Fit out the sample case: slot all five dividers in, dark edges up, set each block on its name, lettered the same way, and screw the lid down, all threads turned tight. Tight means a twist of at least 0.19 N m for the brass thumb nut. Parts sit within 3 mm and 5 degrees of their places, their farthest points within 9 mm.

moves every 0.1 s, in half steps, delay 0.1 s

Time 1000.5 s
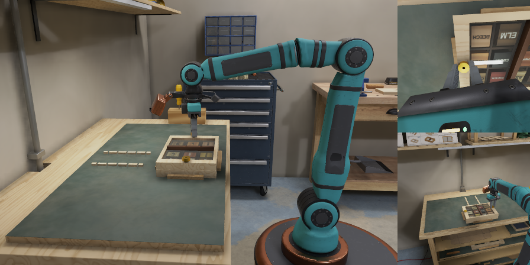C516 R492590562500600500487500401025

R502502500500638500500
R502502500500638500500
R502502500500638500500
R502502500500638500500
R502502500500638500500
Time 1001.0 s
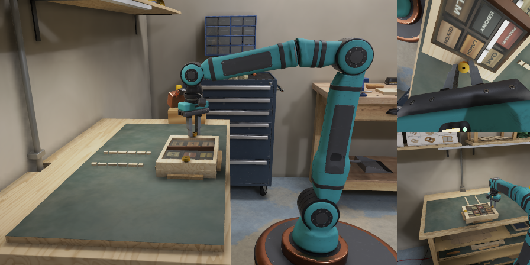C516 R492590562500600500408500462025

R502502500500636500500
R502502500500634500500
R502502500500634500500
R502502500500632500500
R502502500500632500500
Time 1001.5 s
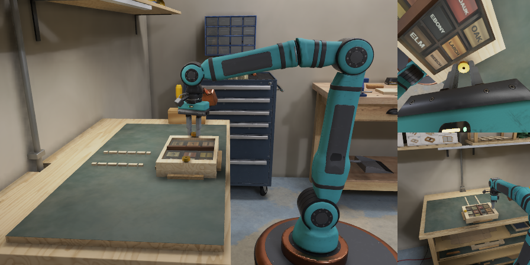C516 R492590562500600500414500551025

R502502500500632500500
R502502500500620500500
R502502500500578500500
R502502500500536500500
R502502500500510500500
